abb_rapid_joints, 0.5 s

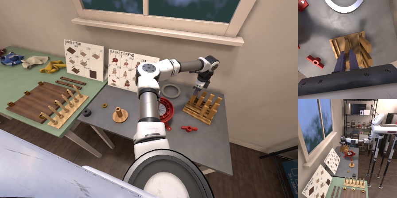R joints -30 94 98 80 85 83 57, 827 -105 144, 0 0 -100, 95 -30 0, 11. Torso joints 686. Base. Camera 243 25 693, 60 21 -77, 33 -94 0
MoveAbsJ [-29.5,94.3,98.0,80.4,84.6,82.8,57.4], vmax, fine, tool0;
g_MoveTo 11.0;
Set_torso [686.3];
Set_base [0.0,0.0,0.0];

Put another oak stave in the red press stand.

MoveAbsJ [-43.4,100.2,93.3,93.0,80.0,86.2,51.8], vmax, fine, tool0;
g_MoveTo 0.0;
